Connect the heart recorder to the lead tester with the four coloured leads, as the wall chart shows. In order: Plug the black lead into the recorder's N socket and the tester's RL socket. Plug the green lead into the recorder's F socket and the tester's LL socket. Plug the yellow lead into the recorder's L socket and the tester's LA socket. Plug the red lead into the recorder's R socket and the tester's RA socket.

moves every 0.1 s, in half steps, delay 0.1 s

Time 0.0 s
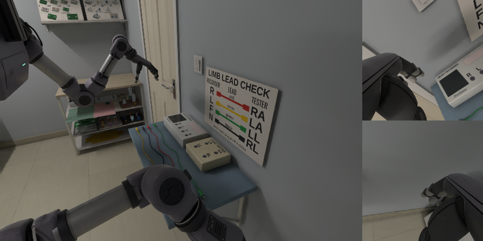C527 R522610307503600501595498470096t515488623i526605624m505606625r484606622l460602603e420570285 L454565507500600500409500459096t515512623i526395624m505394625r484394622l460398603e381573470

hold
Lm500502500
Lm500519499r501511501l501502501
Lm500544485r504542494l505524507
Li500501500m500556462r505563467l511553495
Lm500542456r504552447l512561467
Lm500519468r501524456l507540454
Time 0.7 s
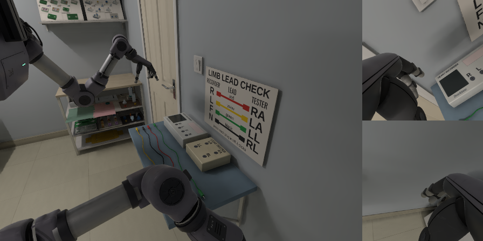C527 R522610307503600501595498470096t515488623i526605624m505606625r484606622l460602603e420570285 L454565507500600500409500459076t515512623i526396625m505447600r488449604l469438607e381573470

Lr500504478l502512465
Lm500501493r500501493l499498484
Lm500500495r500500495l500499494
Rm500498500 Ll500500496
Rm500481499r501490501l500498501
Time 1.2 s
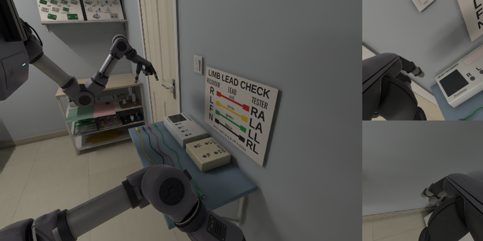C527 R522610307503600501595498470096t515488623i526605624m505606625r484606622l460602603e420570285 L454565507500600500409500459071t515512623i526396624m505456575r489461567l473462561e381573470

Rm500456485r504458494l505476507
Rm500444462r505437467l511447495
Ri500499500m500458456r504448447l512439467
Rm500481468r501476456l507460453
Rr500495478l502488465
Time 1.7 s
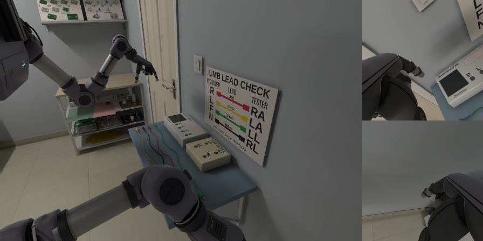C527 R522610307503600501595498470072t515488623i526604625m505545586r489540581l473540587e420570285 L454565507500600500409500459071t515512623i526396624m505456574r489460566l473463560e381573470

Ri500501500m500499493r500499493l499502484
Ri500499501m500500495r500500495l500501494 Li500501501
R498502506498496499500t500503501i499492501l500500496 L502506501502502499500t500497501i499508501
R496506513496492499500t500507501i499488501 L504516501505504497500t500493501i499511501
R492512527495482496500t500510501i499488500 L508532500509506496500t500490501i499513500
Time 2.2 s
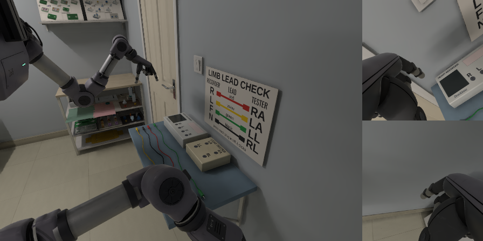C527 R522610308503600500596497472067t515489623i525599626m505544574r489540567l473537560e420570285 L454566507501600501408501460067t515511623i525401626m505456574r489460566l473463560e380573470

R487516538491474495500t500511501i499489496 L511546499516508494500t500489500i499511495
R485518546490470493500t500510498i499490491 L509554498521510493500t500490498i499511491
R484518549488468492500t500511493i499490487 L506554500523512494500t500489493i499510487
R484516549488468492500t500511489i499491488 L504550499523512494500t500489489i499509488
R486514550486470490500t500510486i499490493 L501548498522510496500t500490486i499509493
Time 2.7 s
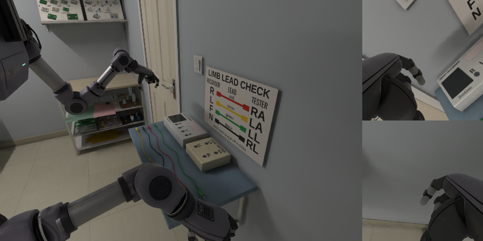C527 R519615319509599492600491498040t515507621i524580615m505544574r489540566l473537559e414576293 L456578508506598517406511469040t515493620i524420614m505456574r489460566l473463560e375579460

R486510550484470489500t500510490i499490497 L497546497522510496500t500490490i499510497
R484508548484470489500t500510494i500497499 L497542497522510496500t500490495i500504500
R484506548485472487500t500509498i500497499 L495542496523510498500t500491499i500504500
R485504546485472487500t500502499i499495499 L491540493523510500500t500496499i499505499r500500499
R486500548483474487500t501508498i499486495m500500498r500500498l500501498 L490536493523510500500t501490497i499514495m500500497r500500497l500500498
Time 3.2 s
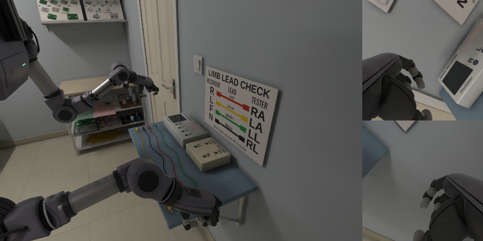C527 R515617331523596482595482527020t515522608i523571609m505544574r489540566l473537559e406582306 L456590508512593536404519482020t515478609i523430610m505456574r489460566l473463560e366583449

R487498546481474486500t500501500i500499500m500500501r500501500l500501500 L490534493523510498500t500500499i500501500m500500501r500499500l500499500
R485496546481474486500t500502500i500499500m500500501 L490532493523508500500t500499500i500499500m500500501r500500501
R485492544482476484500i501507503m500500501r500500501l500500501 L488532490523508500500t500503502i501492503l500500501
R487488544480478484500 L487530488522510502500t500501501
R487486544478478483500l500499500 L485528487522510502500
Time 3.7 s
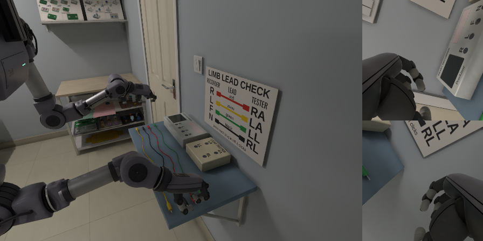C527 R513615343541587472583478552015t516525608i523567609m505544575r489540566l473538559e398585319 L453599506516583554403522494016t516475608i523433609m505456574r489460566l473462560e359586439

R487484544478478483500 L485524487522510502500
R487482540478480483500 L484524485522510502500
R487480538476482483500 L484522483522510502500
R489478538476482483500 L484522483524510503500
R491480533479484486500 L485518485520508504500
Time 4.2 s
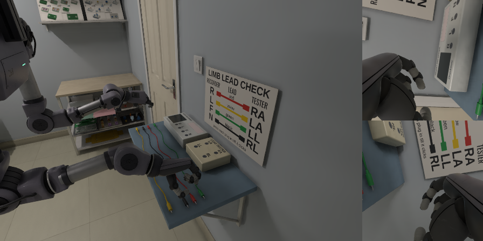C527 R510610354559572464568480571016t516525608i523569610m505544574r489540566l473537559e390585333 L449604503520570568402519508017t516476608i523431610m505456574r489460566l473462560e351586430

R493484523484490489500 L489512487514506502500
R496490513491494493500
L499502498
L500500500500500500500
hold
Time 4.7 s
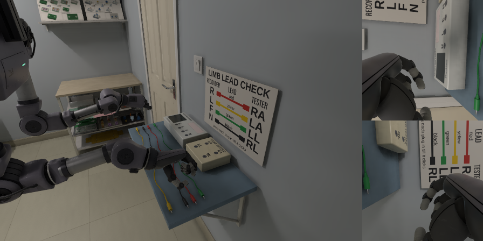C527 R509606359566564461561483577016t516525608i523569610m505544574r489540566l473537559e386584340 L447606501521564574402517513017t516476608i523431610m505456574r489460566l473462560e348585425

hold
B499505500
B498515500
B497525500
B497526500
B498515500
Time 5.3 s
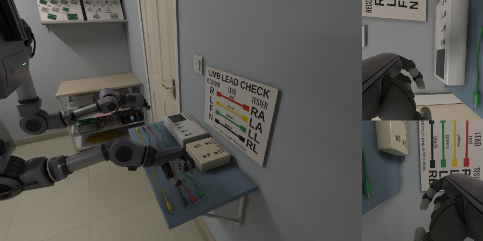C527 R506606363566564461561483577016t516525608i523569610m505544574r489540566l473537559e383584345 L444606505521564574402517513017t516476608i523431610m505456574r489460566l473462560e345585430

hold
hold
hold
hold
hold
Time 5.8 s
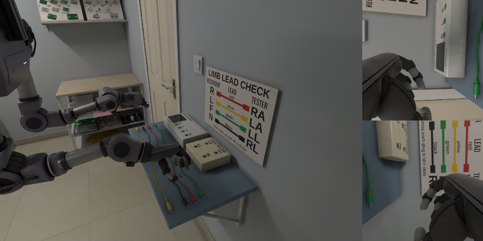C527 R504606366566564461562483577016t516525608i523569610m505544574r489540566l473537559e381584348 L442606509521564573402517513017t516476608i523431610m505456574r489460566l473462560e343585433

hold
R500504500 L500504500
R500514500e500514500 L500514500e500514500
R500530500e500532500 L500530500e500532500
R500544500e500544500 L500544500e500544500
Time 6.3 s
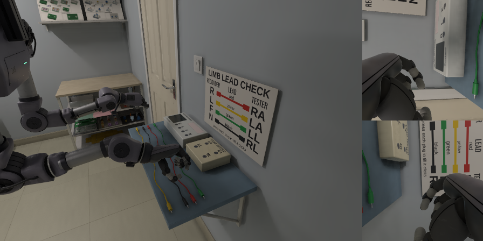C527 R504608367566564461562483577016t516525608i523569610m505544574r489540566l473537559e381585348 L442607509521564574402517513017t516476608i523431610m505456574r489460566l473462560e343586433

R500552500e501544498 L500552500e498544499
R500550500e499542498 L500550500e498542499
R500544500e501540498 L500546500e498540499
R500542500e500540500 L500542500e500540500
R500538500e500540500 L500536500e500540500
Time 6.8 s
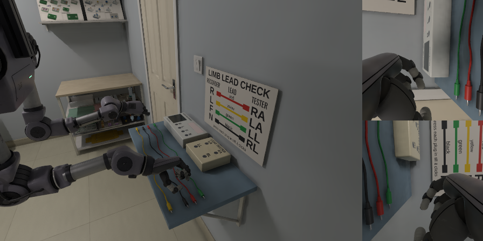C527 R504620367566564461562483577016t516525608i523569610m505544574r489540566l473537559e381597347 L442621509521564574402517513017t516476608i523431610m505456574r489460566l473462560e343598433

R500536500e499540502 L500534500e500540500
R500528500e501542504 L500528500e502542501
L500512500
hold
R500500500
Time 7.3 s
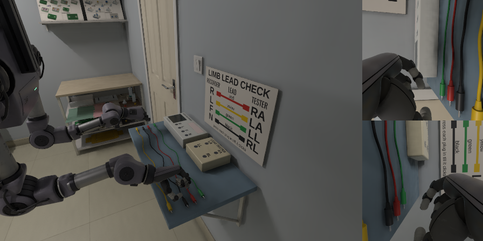C527 R504628366566564461561483577016t516525608i523569610m505544574r489540566l473537559e381607348 L442628509521564574402517513017t516476608i523431610m505456574r489460566l473462560e343608433

hold
hold
R500512500500496500500 L497512503500506500500
R500526500500490500500 L493526509498514501500
R500542500500482500500 L487542515498524501500
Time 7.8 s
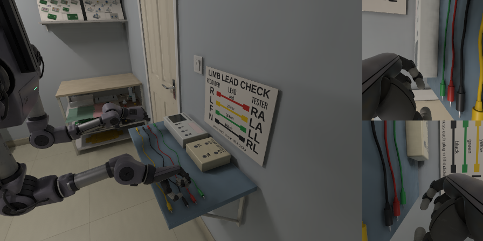C527 R504629367567564462561483578016t516525608i523569610m505544574r489540566l473537559e381606347 L442629509522564573403517514017t516476608i523431610m505456574r489460566l473462560e342607434

R500552500500480500500 L487552517496528501500
R500550500500484500500 L490550514496522501500
R500542500502492501500 L494538507498512501500
R502526499502500501500 L499526496500496500500
R502512501500508500500 L504514487502480499500
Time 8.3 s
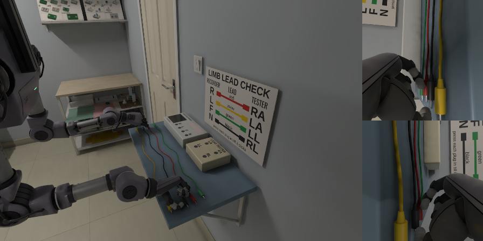C527 R504641367571564471550483585016t516525608i523569610m505544574r489540566l473537559e382607340 L440641512534567566407517532017t516476608i523431610m505456574r489460566l473462560e334606446

R501506502500512500500 L507508481504474499500
R501506504500512500500 L509504484504476499500
R499506504500508500500t501499501 L505504489502484499500
R499506502500504500500 L502506494
hold
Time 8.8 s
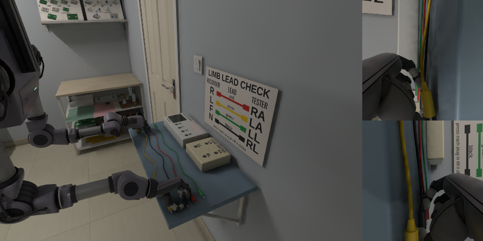C527 R505643367569564466557483581016t514525608i523569610m505544574r489540566l473537559e382607343 L441643509523565573403517515017t515476608i523431610m505456574r489460566l473462560e340607435

R498506499
Rt503500501 Lt502500500
hold
Li500501499
Rt504500501 Lt503500501
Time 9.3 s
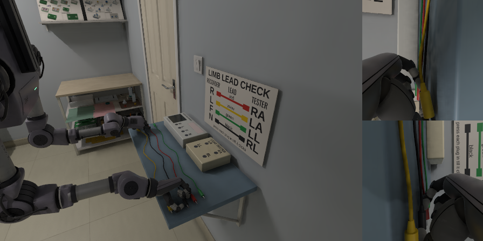C527 R505643367568564465557483580017t514524608i523568609m505544574r489540566l473537559e382607343 L441643509522564573403517515017t514476608i523431610m505456574r489460566l473462560e340607434

Rt503501501i500498500 Lt502499501i500502500
Rt502505500i500495500 Lt502495500i500504500
Li499504500
Ri500495500 Lt501496500i499505500
Ri499495500 Li500505500
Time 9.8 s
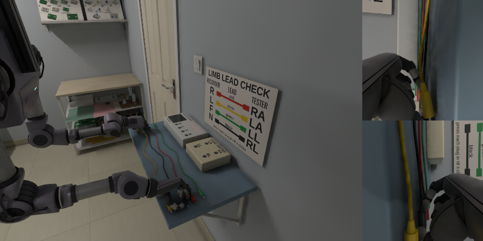C527 R505643368568564465557483580012t514527608i523566609m505544574r489540566l473537559e382607343 L441643509522564573403517515012t515473608i523435609m505456574r489460566l473462560e340607434

Lt501499500
R496504499t501501500i500495500 Lt501498500i500505500
Rt501502500i500495500 Lt501497500i500505500
Rt500503500 L497504497t500496500
R496506499t500504500i499495500 Lt500499500i500499500
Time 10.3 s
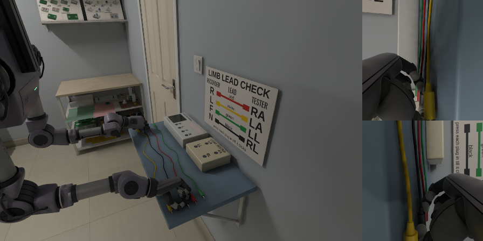C527 R505643368568564465557482580007t515530608i522560609m505544574r489540566l473537559e382607343 L441643509523564573403517515007t515470608i522441609m505456574r489460566l473462560e340607434

R496506501t500499500i500495500 L497504497t501493497i499507496m500500498r500500499l500500499
Rt501503499i500496498 L497504497t503484492i499515491m500500497r500500497l500500497
Rt502512494i499489493m500500497r500500497l500501498 Lt504478488i499521486m500500497
R494502500t503522489i499483487l500500497 L499498496t503483491i499514491m500500497r500500497
R495496503t504523487i499482487m500500497r500500497 L499494496t504481491i499516491m500500497r500500497l500500498
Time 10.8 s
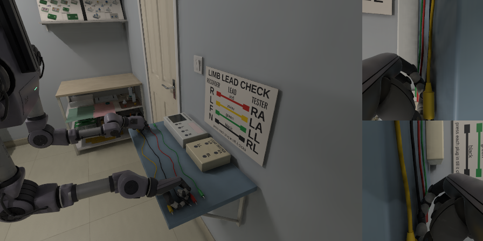C527 R505643368568564465557482580002t515532608i522556608m505544574r489540566l473538559e382607343 L441643508523564573403517515001t514467608i522444608m505456572r489460564l473462557e340607434

R497488503t505522489i499482489m500500497r500500497l500500498 L502488494t505482491i499515491m500500497l500500498
R498484506t505517492i499485492m500500497r500500497l500500498 L504484495t504487494i499512494m500500497r500500497l500500498
R499490504t504512494i499489494m500500497r500500497l500500498 L503488497t504490495i499509495m500500497r500499497l500500498
R499496502t504510495i499491495m500500497r500500497l500500498 Lm500500497l500499498
Ri499491494m500500497l500501498 Lm500500497r500499497l500499498
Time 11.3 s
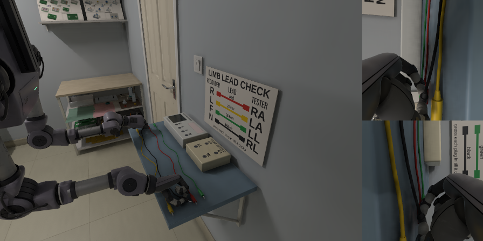C527 R504640369568564465557483580000t513534608i522556609m505544569r489540561l473538555e381606345 L441640507522565573403517515001t514466608i522444609m505456567r489460559l473462554e341607432

Rm500500497r500501497l500501498
R502498501 Lm500499498r500499498l500499498
R502492501503502503500m500500497l500501498 L502494501498498499500
R502484499508502509500m500501498r500501499 L502484499494498500500
R505466497515504519500 L506466493485498500500
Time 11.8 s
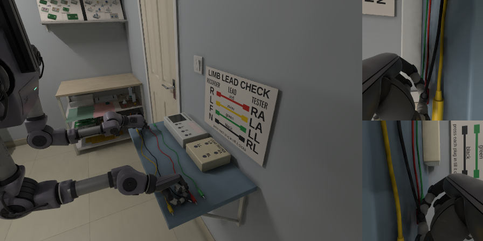C527 R504640369567565466558482580001t514534608i522556609m505544565r488541557l473539552e381606346 L441640507522565573403517514001t514466608i522444609m505455564r488458556l472461551e341607432

R506450500523506527500 L511450491477496500500
R515440506528506533500t504512494i499490494r500501499l500501500 L522442490468494501500t504489494i499510494m500500499r500499500l500499500
R524440511531508536500t505514492i499488492 L532440490462494502500t504486492i499512492
R533440516531508538500t505517490i499485490 L546440492456494502500t505484491i499514490
R538444521531508538500t505519489i499484489 L554442495449494502500t505482490i499516489
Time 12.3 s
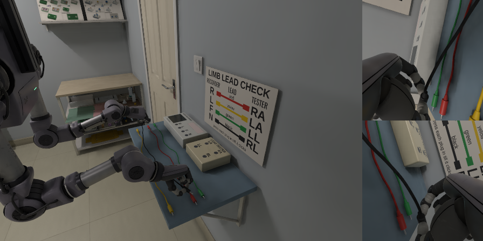C527 R506628371548585479566481573001t514534608i522556609m505545563r488543556l472540551e392608344 L445628504519580557402519506001t514466608i522444609m505455563r488457556l472460551e349608434

R541448524531508536500t506521487i499482487 L555448497449492502500t505480488i498518487
R540452526531508538500t506523485i498480485 L555450495449492502500t506478486i499520485
R541460532531508536500 L565458483449492502500
R542472543530508534500 L576468474452492501500t506476485i498522484
R538486555528506533500t507521487i499481486m500501499l500500499 L584480462454492501500t506477487i498521486
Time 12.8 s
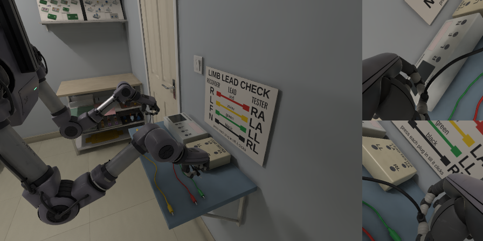C527 R515615378516599504577485562001t513535608i522556609m505545563r488543556l472540551e420604340 L461615500514598516402516491001t514466608i522444609m505455563r488457556l472460551e370605450

R537494560527506530500t507521486 L588488454454494501500t506477486i498521485
R536498564527508529500t508522485i499479484 L591492451456494500500t507476484i498522483
R535500566527508530500 L591494449456494500500
R536500564525506528500 L590496449456492500500
R534504564525506528500 L589498451456492500500
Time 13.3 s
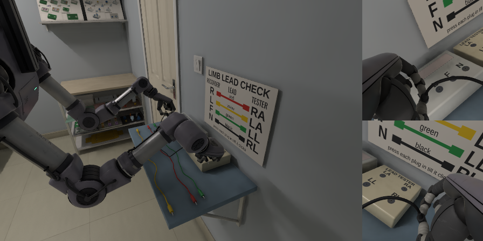C527 R524613396488595529584494554001t513535608i522556609m505546562r488543556l472540550e437596347 L484612486512596476402507480000t512466609i522445610m505455563r488457556l472460551e391595452

R527514560525508528500 L578510454458494501500
R519526551525508528500 L562522459460494501500
R505538541522506525500 L540536468465492500500
R499544531519506520500 L526544474469492499500
R496536520515504515500 L511538484480496498500
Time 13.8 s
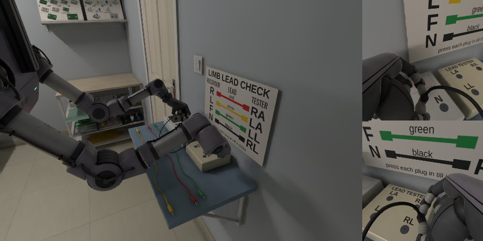C527 R530617411467580550587505549001t513535608i522556609m505546562r488543556l472540550e447589353 L503614472513581442404496473000t511465608i522445610m505455563r488457556l472460551e403587455

R497522510508502509500 L504522493490498497500
R499510504503502503500t508521487i499481486 L503512497496498499500t510478486i499521483
Rt507516490i499484489r500501499l500501500 Lt509483490i499517487m500499499r500499499l500499499
Rt506512493i499489493m500500499l500501499 Lt509487493i499513491r500499498
Rt505510494i499490494 Lt508489494i499512492r500500499
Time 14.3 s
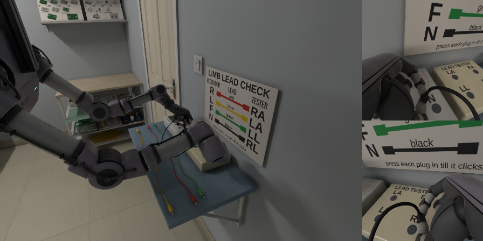C527 R529623414462573557587508548001t514535609i522556610m505546562r488543555l472540550e448588354 L505620469514574434404493472000t512465608i522445610m505455562r488457556l472460551e403587456

Rl500500501
Rm500500501r500500501
hold
hold
hold
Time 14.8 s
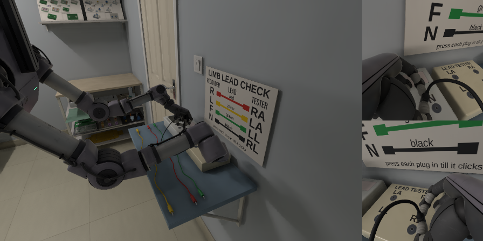C527 R529623414462573557588508548002t515534608i522556609m505546562r488544555l472541551e448588354 L505620469514574434404493471002t516467609i522445610m505454562r488457555l472459550e403587456

hold
hold
hold
hold
R496500507 L505500491
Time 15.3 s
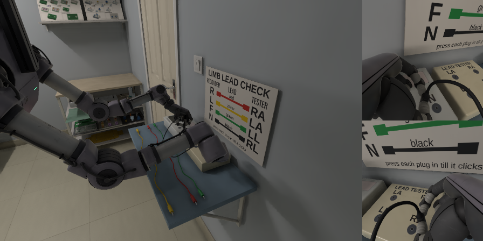C527 R529623414462573557588508548002t516534608i522555609m505546562r488544556l472541551e448588354 L505620469514574434404493471002t516467609i522445610m505454562r488457555l472459550e403587456

R491500516 L507500481499498502500
R490502522 L510504474499496504500
R487506523 L509508469497496503500t503487493i499511493m500501501r500500501l500501501
R489508518 L508508473498496501500
R492508514 L505508481499498502500
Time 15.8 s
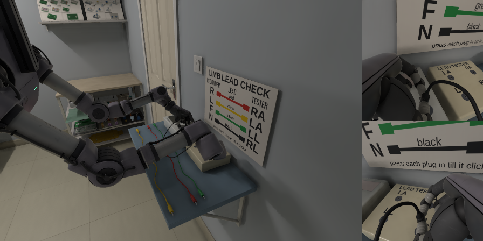C527 R527623418462573557588508548002t516534608i522555609m505546562r488544556l472541551e446589356 L506621464514574434405491470002t516467609i522445610m505454562r488457555l472459550e404587452

R496508507 L503510490
R499508502 L502510499
R500508500 L500510500
R500510500 L500508500
R500510500 L498510499
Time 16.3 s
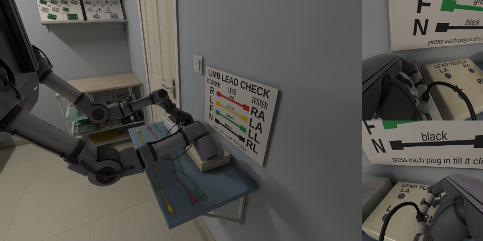C527 R526625420462573557588508548002t516534608i522556609m505546562r488544556l472541551e445589358 L507623462514574434405491469002t516467609i522445610m505455563r488457556l472460551e404587450

R498510499 L496510499
Rt503513494 L496508501t503486493i499512493
Rt503515492i499488493 Lt503483491i499514491
R496504499500498500500t503518490i499486491 Lt504481489i499516489
Rt504520489i499484490 Lt504479488i499518488
